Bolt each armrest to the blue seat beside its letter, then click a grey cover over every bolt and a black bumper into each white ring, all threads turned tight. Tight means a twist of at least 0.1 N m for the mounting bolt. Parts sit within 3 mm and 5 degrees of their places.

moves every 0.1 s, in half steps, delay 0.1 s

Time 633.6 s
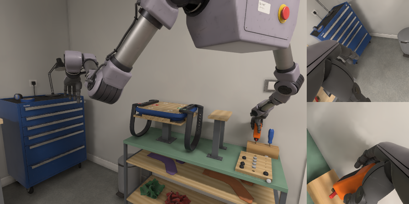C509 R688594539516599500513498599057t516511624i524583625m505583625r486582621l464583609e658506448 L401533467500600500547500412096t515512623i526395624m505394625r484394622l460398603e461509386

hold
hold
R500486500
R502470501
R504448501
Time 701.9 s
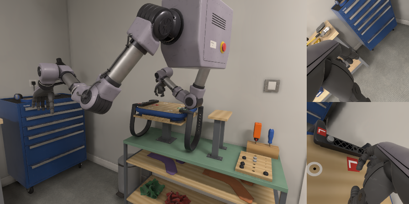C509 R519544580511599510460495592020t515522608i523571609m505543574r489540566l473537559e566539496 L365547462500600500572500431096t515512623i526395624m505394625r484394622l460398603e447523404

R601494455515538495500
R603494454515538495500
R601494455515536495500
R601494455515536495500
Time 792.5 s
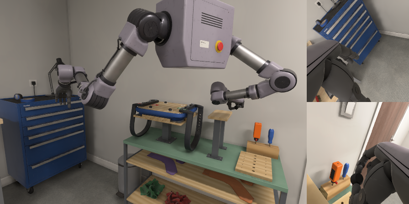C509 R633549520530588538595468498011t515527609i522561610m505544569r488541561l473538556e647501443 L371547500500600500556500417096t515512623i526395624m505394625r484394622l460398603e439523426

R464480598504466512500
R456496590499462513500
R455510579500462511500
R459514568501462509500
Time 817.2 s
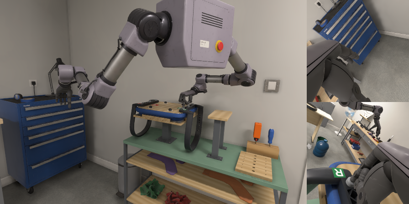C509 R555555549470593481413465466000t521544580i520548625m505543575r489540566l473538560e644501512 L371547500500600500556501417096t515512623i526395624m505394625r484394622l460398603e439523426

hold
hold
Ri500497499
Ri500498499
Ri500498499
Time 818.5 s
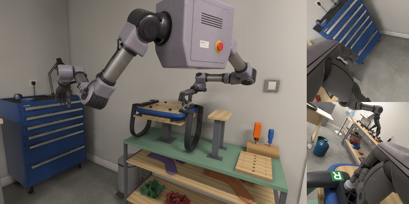C509 R554552549471594482412466467000t521544580i520548625m505543575r489540566l473538560e646498514 L371546500500600500556500417096t515512623i526395624m505394625r484394622l460398603e439523426

R472494506500514500500i500499500
R471500508500524500500
R464502510500532500500
R453502512502536501500
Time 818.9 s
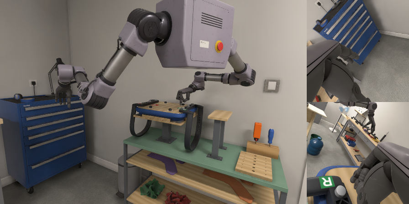C509 R548551551469594486408467478000t521544580i520546624m505543575r489540566l473538560e644503512 L371546500500600500556500417096t515512623i526395624m505394625r484394622l460398603e439523426

R445500515502536501500
R445502515502536501500
R454506512502534501500
R462514509500530500500
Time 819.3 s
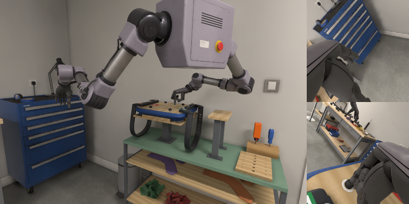C509 R537551554466594494406466502000t521544580i520546624m505543575r489540566l473538560e634519501 L371546500500600500556500417096t515512623i526395624m505394625r484394622l460398603e439523426

R476532508500518500500
R484544507
R495540502
R500530500
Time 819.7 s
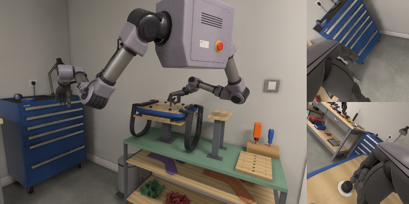C509 R532558555466594498407466513000t521544580i520546624m505543575r489540566l473538560e624528494 L371546500500600500556500417096t515512623i526395624m505394625r484394622l460398603e439523426

R504524500
R507530498i500502501
R507530498
R505530498i500502501
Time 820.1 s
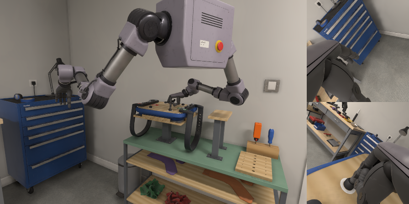C509 R532559555464593498407465512000t521544580i520546624m505543575r489540566l473538560e625527494 L371547500500600500556500417096t515512623i526395624m505394625r484394622l460398603e439523426

hold
hold
R503524499
R501516498i500502501
R498508499501502496500
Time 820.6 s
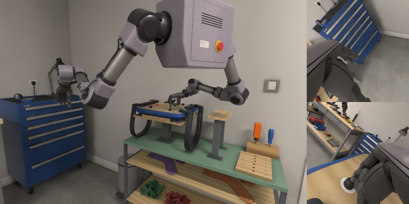C509 R533559555464593498407465512000t521544580i520547624m505543575r489540566l473538560e625527494 L371547500500600500556500417096t515512623i526395624m505394625r484394622l460398603e439523426

R498500499
R498490499
R497480501
R486476509i500499500
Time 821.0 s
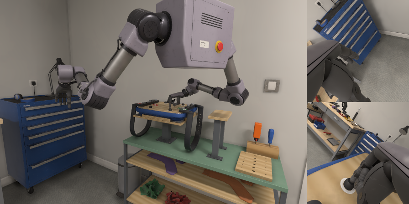C509 R532558555466594498407466513000t521544580i521548625m505543575r489540566l473538560e624528494 L371547500500600500556500417096t515512623i526395624m505394625r484394622l460398603e439523426

R471480519
R447488533500504500500
R426496547500508500500
R411500553500508500500
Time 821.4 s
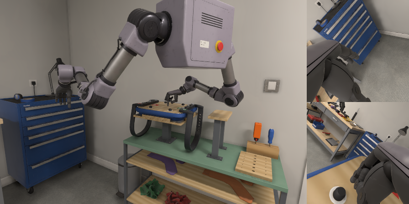C509 R524554560466594499407466515000t521544580i520546624m505543575r489540566l473538560e608534497 L371547500500600500556500417096t515512623i526395624m505394625r484394622l460398603e439523426

R405500558500508500500
R407500556501508498500
R410502555501508498500
R430514542502506501500
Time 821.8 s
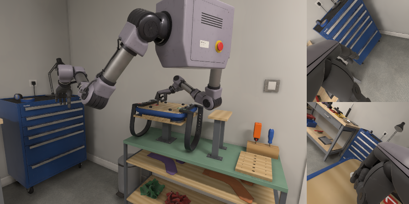C509 R505555572466594500408466520000t521544580i520546624m505543575r489540566l473538560e578537502 L371546500500600500556500417096t515512623i526395624m505394625r484394622l460398603e439523426

R452528529502504501500
R482532512
R496526505
R506524500
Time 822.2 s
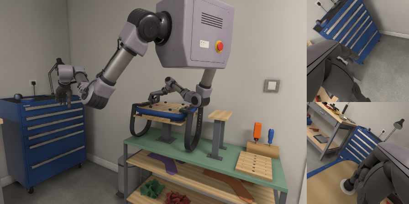C509 R496559577465594501408466521000t521544580i520546624m505543575r489540566l473538560e571536503 L371546500500600500556500417096t515512623i526395624m505394625r484394622l460398603e439523426

R509532499
R510532497i500502501
hold
hold
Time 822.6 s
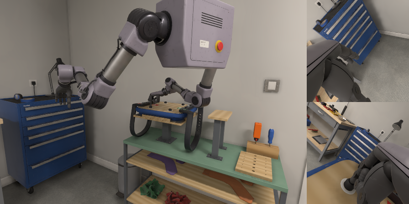C509 R496559577464593502409464521000t521544580i520546624m505543575r489540566l473538560e572536503 L371547500500600500556500417096t515512623i526395624m505394625r484394622l460398603e439523426

hold
R504524500i500502501
R504518500
R502510501
R500500500
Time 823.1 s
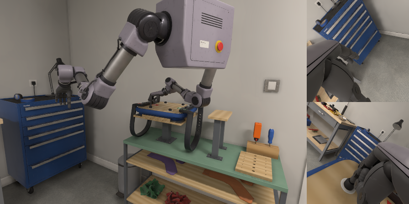C509 R496559577465594501409465521000t521544580i520547624m505543575r489540566l473538560e572536503 L371547500500600500556500417096t515512623i526395624m505394625r484394622l460398603e439523426

R500490500
R501480503
R506474511i500501500
R515476521500502500500i500500501
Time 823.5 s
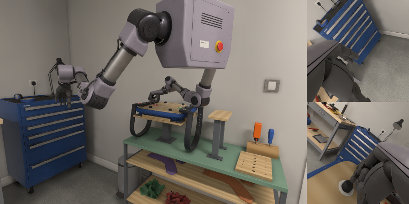C509 R496556578466594502408466522000t521544580i520547624m505543575r489540566l473538560e572535504 L371546500500600500556500417096t515512623i526395624m505394625r484394622l460398603e439523426

R525482535500514500500
R531492546500526500500i500501500
R542500563500534500500i500499500
R550502577500536500500i500500501
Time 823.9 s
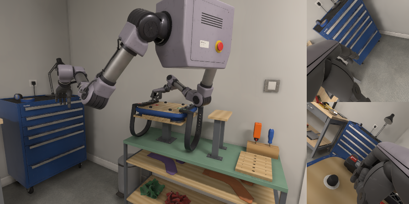C509 R503554588466594507413466536000t521544580i520547624m505543575r489540566l473538560e576534508 L371546500500600500556500417096t515512623i526395624m505394625r484394622l460398603e439523426

R555498586500538500500i500499500
R556500588503538499500
R557500586503538499500
R557500586500538500500
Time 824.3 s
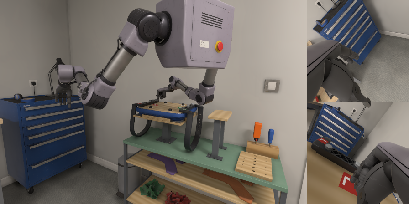C509 R514554606470594515426466558000t521544580i520547624m505543575r489540566l473538560e581532514 L371546500500600500556500417096t515512623i526395624m505394625r484394622l460398603e439523426

R558500589500538500500
R554502583503538499500
R547502574503538499500
R537506559501536498500
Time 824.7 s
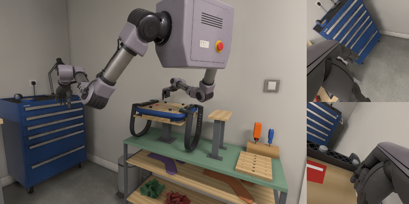C509 R526554624475594523444466576000t521544580i520547624m505543575r489540566l473538560e582528521 L371547500500600500556500417096t515512623i526395624m505394625r484394622l460398603e439523426

R528520545501522498500
R520534531
R513536516
R505528504
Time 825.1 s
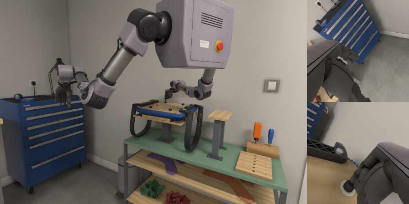C509 R531559632478594525452467581000t521544580i520547624m505543575r489540566l473538560e580526524 L371547500500600500556500417096t515512623i526395624m505394625r484394622l460398603e439523426

R500524496
R503530493i500502501
R504532491
Ri500503501
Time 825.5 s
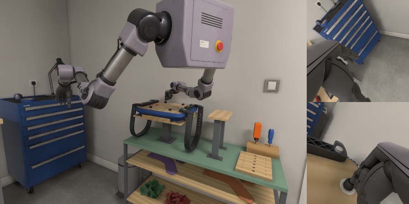C509 R530559632477593527452465580000t521544580i520545624m505543575r489540566l473538560e580526524 L371546500500600500556501417096t515512623i526395624m505394625r484394622l460398603e439523426

hold
Ri500503501
Ri500504501
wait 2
R504536491
R504540489i500505502
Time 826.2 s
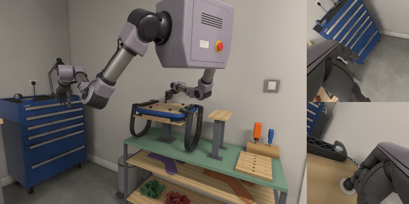C509 R530559632476593527452464580000t521544580i520545623m505543575r489540566l473538560e580526523 L371546500500600500556501417096t515512623i526395624m505394625r484394622l460398603e439523426

R504542489i500505502
hold
Ri501506502
hold
Ri501507502
hold
R504540491
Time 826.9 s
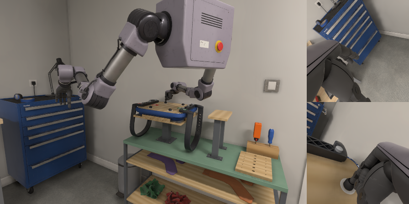C509 R530559632476593528452464580000t521544580i520545624m505543575r489540566l473538560e581527523 L371547500500600500556501417096t515512623i526395624m505394625r484394622l460398603e439523426

R504532491i500506502
R501522492
R500510496i501506502
R498498499i501507502
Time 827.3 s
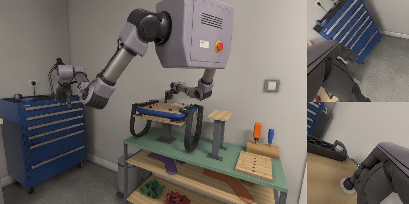C509 R531559632477594526452465581000t521544580i520546624m505543575r489540566l473538560e580526524 L371547500500600500556500417096t515512623i526395624m505394625r484394622l460398603e439523426

R498488499i501508502
R501478498i501508502
R512476492i500502501
R528482483i500499500
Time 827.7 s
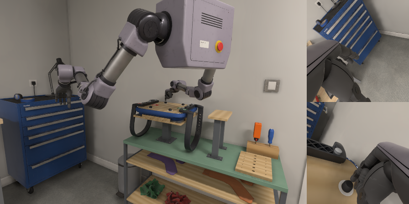C509 R531556631478594526452466581000t521544580i521550625m505543575r489540566l473538560e582526524 L371546500500600500556500417096t515512623i526395624m505394625r484394622l460398603e439523426

R553490467i500498499
R576496452i500497499
R591502443
R593502444i500501501
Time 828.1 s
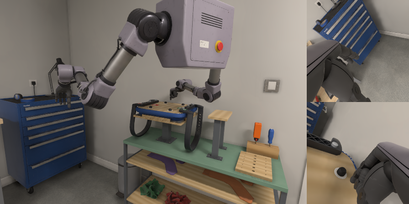C509 R546554622478594526452466581000t521544580i520546624m505543575r489540566l473538560e600528517 L371546500500600500556500417096t515512623i526395624m505394625r484394622l460398603e439523426

R593502444499500502500
R588504444
R569516456
R543528472i500499500
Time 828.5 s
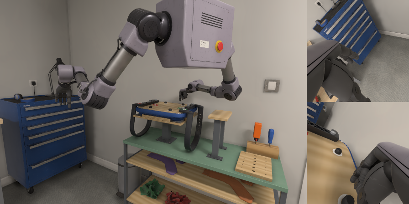C509 R564556611478594526452466581000t521544580i520547624m505543575r489540566l473538560e626521508 L371547500500600500556500417096t515512623i526395624m505394625r484394622l460398603e439523426

R520532486
R508530495i500499500
R503526497
R505534493i500501500
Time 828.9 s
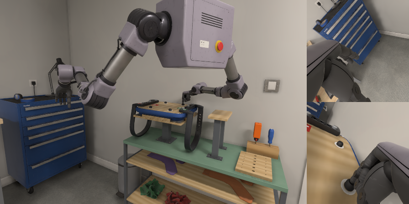C509 R566559610476593527452465580000t521544580i520546624m505543575r489540566l473538560e629521506 L371546500500600500556501417096t515512623i526395624m505394625r484394622l460398603e439523426

R505534491
Ri500502501
R505532493i500501500
hold
Ri500503501
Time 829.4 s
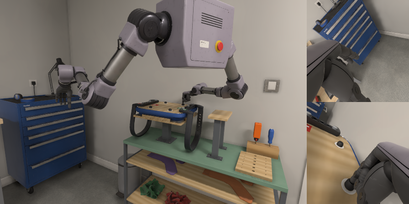C509 R566560610476593527452464580000t521544580i520546624m505543575r489540566l473538560e629521505 L371547501500600500556501417096t515512623i526395624m505394625r484394622l460398603e439523426

hold
Ri500503501
R504526495i500503501
R503518497i500503501
R503508499i500503501
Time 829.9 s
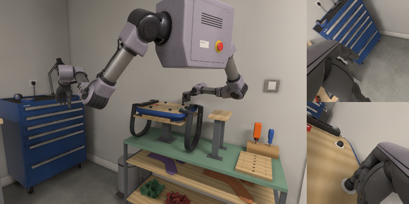C509 R567559610476593527452465580000t521544580i520547624m505543575r489540566l473538560e629521506 L371547500500600500556500417096t515512623i526395624m505394625r484394622l460398603e439523426

R499498502
R499488502
R498478499
R497476490i500501500
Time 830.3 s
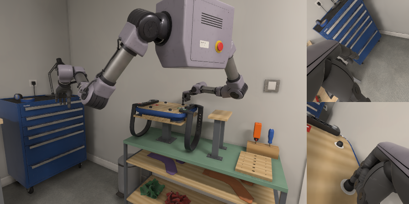C509 R567557610477594526452466581000t521544580i520548625m505543575r489540566l473538560e630519507 L371546500500600500556500417096t515512623i526395624m505394625r484394622l460398603e439523426

R494480476
R489474455i500501500
R487468439
R488470427i500502501
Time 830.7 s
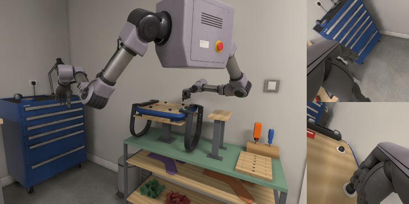C509 R565551601477594526452466581000t521544580i520546624m505543575r489540566l473538560e636516503 L371546500500600500556500417096t515512623i526395624m505394625r484394622l460398603e439523426

R488472420i500502501
R491480428
R496486445
R497492469
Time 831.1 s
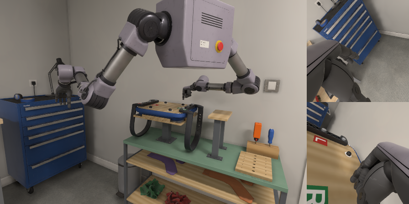C509 R563547586478594526452466581000t521544580i520548625m505543575r489540566l473538560e645510497 L371546500500600500556500417096t515512623i526395624m505394625r484394622l460398603e439523426

hold
R498500499
hold
B499500500
B492501500
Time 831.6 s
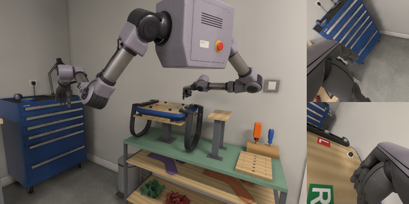C509 R563546585477594526452466581000t521544580i520548625m505543575r489540566l473538560e646509497 L371546500500600500556500417096t515512623i526395624m505394625r484394622l460398603e439523426

B478503499
B462505497
B449506496
B443507496
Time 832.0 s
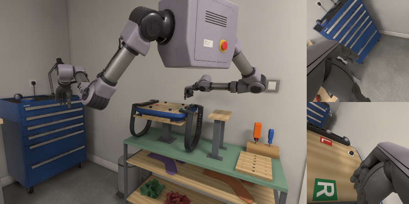C509 R568546575478594526452466581000t521544580i520548625m505543575r489540566l473538560e652509484 L376546491500600500555500417096t515512623i526395624m505394625r484394622l460398603e445523414

B442507497
B444507497
B453506497
B467504497
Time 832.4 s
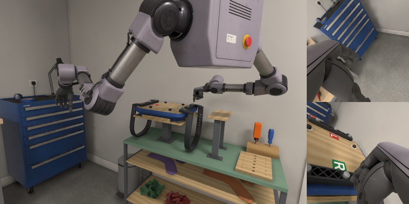C509 R581546553478594526453467582000t521544580i520548625m505543575r489540566l473538560e663509462 L388547471500600500555500416096t515512623i526395624m505394625r484394622l460398603e455523394

B483502498
hold
hold
hold
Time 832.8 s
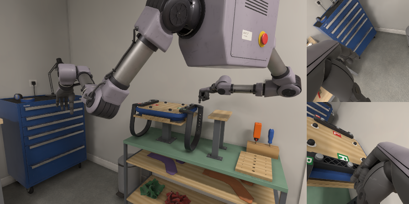C509 R585546547478594526454466582000t521544580i520548625m505543575r489540566l473538560e665509458 L391547466500600500554501416096t515512623i526395624m505394625r484394622l460398603e457523391

hold
hold
hold
R506502490501506498500
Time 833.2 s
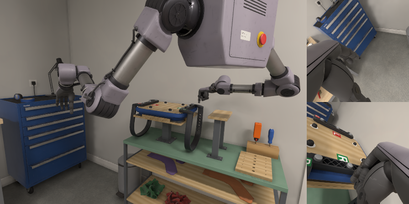C509 R584546548478594526454466582000t521544580i520548625m505543575r489540566l473538560e665509458 L391547466500600500554500416096t515512623i526395624m505394625r484394622l460398603e457523391

R516504480501512496500
R527508468503520493500
R537510461504528491500
R543510450504534489500
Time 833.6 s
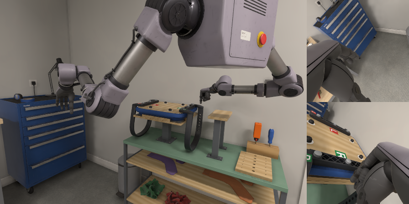C509 R589547543484594529461467586000t521544580i520548625m505543575r489540566l473538560e666510451 L391547466500600500554500416096t515512623i526395624m505394625r484394622l460398603e457523391

R551510447504536489500
R556508444504536489500
R562506440505536491500
R566504435505536491500
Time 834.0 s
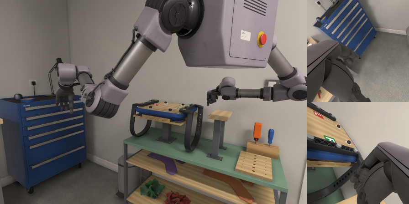C509 R600549532500594535482466592000t521544580i520548625m505543575r489540566l473538560e667511437 L391547466500600500554500416096t515512623i526395624m505394625r484394622l460398603e457523391

R571504433505538491500
R573506434505536493500
R577510429504536495500
R577522433506536496500
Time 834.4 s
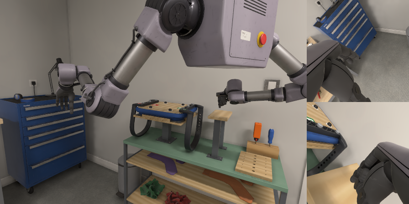C509 R616550518514592537505462592000t521544580i520548625m505543575r489540566l473538560e671503424 L390546466500600500554500416096t515512623i526395624m505394625r484394622l460398603e457523391

R576538437505536498500
R567564449504532501500
R557580464502528505500
R543594478503526508500
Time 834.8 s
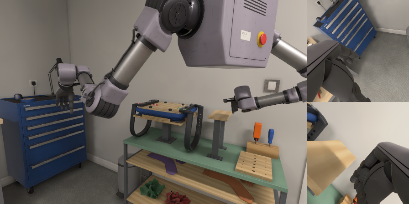C509 R631560506523591536527459587000t521544580i520548625m505543575r489540566l473538560e668502411 L391547466500600500554500416096t515512623i526395624m505394625r484394622l460398603e457523391

R528602487503524510500
R519608496503522510500
R515608501503520510500
R513610505500520511500
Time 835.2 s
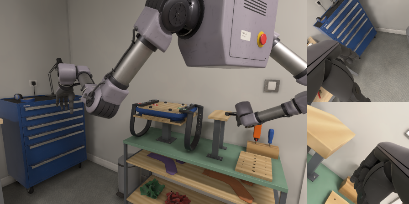C509 R637581504522591534545459580000t521544580i520548625m505543575r489540566l473538560e656514407 L391547466500600500554500416096t515512623i526395624m505394625r484394622l460398603e457523391

R510608508500518511500
R508606512498518510500
R508608514498518510500
R508602514499516508500
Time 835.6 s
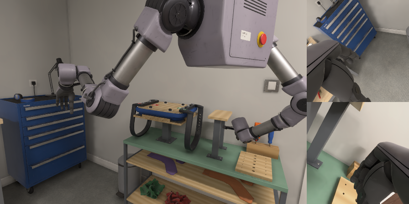C509 R639605505520593531558463573000t521544580i520548625m505543575r489540566l473538560e644525413 L391547466500600500554500416096t515512623i526395624m505394625r484394622l460398603e457523391

R506598511500514506500
R502578505499508504500
R499556502
R502528501
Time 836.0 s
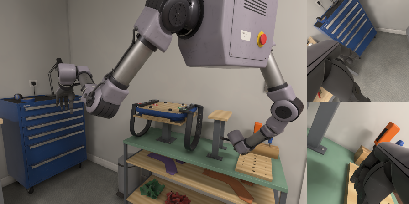C509 R640623507519594529565466568000t521544580i520548625m505543575r489540566l473538560e635532422 L391546466500600500554500416096t515512623i526395624m505394625r484394622l460398603e457523391

R503508499
hold
hold
R500500500
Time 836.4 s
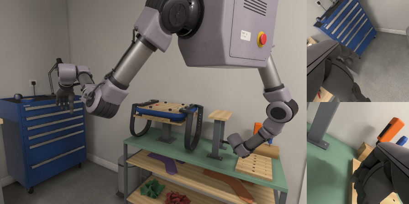C509 R640625507519594529565466568000t521544580i520548625m505543575r489540566l473538560e635532422 L391547466500600500554500416096t515512623i526395624m505394625r484394622l460398603e457523391

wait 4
R501500503
hold
hold
hold
R501516498
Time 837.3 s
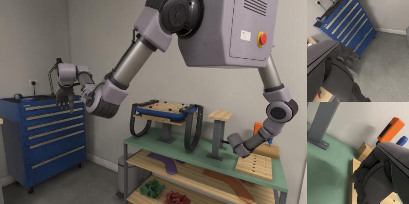C509 R640625507519594529565466568000t521544580i520548625m505543575r489540566l473538560e635533423 L391547466500600500554500416096t515512623i526395624m505394625r484394622l460398603e457523391

R501534498500502500500
R504542495
R509538493
R515522489
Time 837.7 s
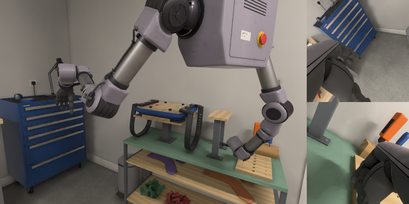C509 R641632507519594529566466567000t521544580i520548625m505543575r489540566l473538560e631535427 L391546466500600500554500416096t515512623i526395624m505394625r484394622l460398603e457523391

R520508486
R523502485
R528502483
R531500480
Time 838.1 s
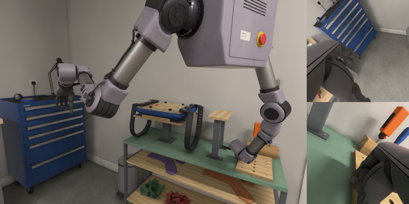C509 R644634505519594529566466567000t521544580i520547625m505543575r489540566l473538560e633534427 L390546466500600500554501416096t515512623i526395624m505394625r484394622l460398603e457523391

R532500478
R529500479
R528500483
R520500486
